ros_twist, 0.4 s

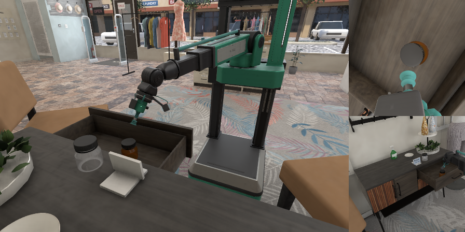R 723 -289 763, 48 -21 -85, -74 -61 -27, 40. Camera 1231 129 1094, -82 -39 -42, -43 90 -1

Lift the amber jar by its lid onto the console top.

twist: {linear: {x: -0.014, y: -0.002, z: -0.013}, angular: {x: 0.00, y: 0.00, z: 0.00}}
gripper: {position: 0.040}
